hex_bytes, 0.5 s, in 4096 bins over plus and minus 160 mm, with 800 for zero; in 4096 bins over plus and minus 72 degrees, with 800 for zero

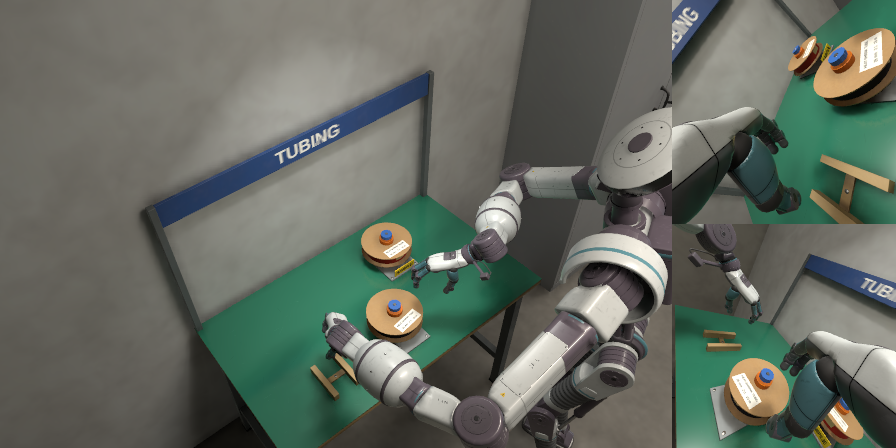R 218 1508 1209, -25 97 1, -95 -25 20, 81, tips 21 7 153, 34 108 154, 9 108 154. L -129 1571 1045, -36 93 6, 1 7 -100, 72, tips 22 -12 153, 34 -104 154, 9 -104 154. Base. Camera 1746, -5 70 71, 100 7 0

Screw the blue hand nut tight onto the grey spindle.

7B667A6D07A482F6DB51880080080080080080080080080080080080080080080064F800800800800800800800800800800800800
